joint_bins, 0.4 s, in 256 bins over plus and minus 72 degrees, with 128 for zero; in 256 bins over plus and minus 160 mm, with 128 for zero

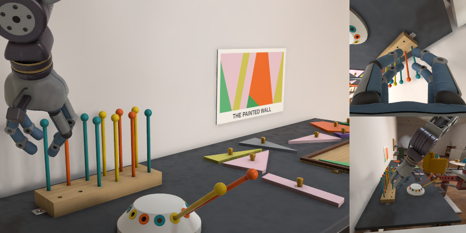R joints 66 46 84 -41 39 9, 474 -695 160, -26 -42 -87, 73 -68 11, 17, tips 18 -17 147, 18 16 146, -18 17 146, -18 -17 146. Torso joints 429. Base. Camera 758 -49 326, -67 -72 -18, -74 68 0

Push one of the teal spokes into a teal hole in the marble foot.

132 138 114 133 129 102 36 128 128 128 128 128 128 128 128 128 128 128 128 128 128 128 128
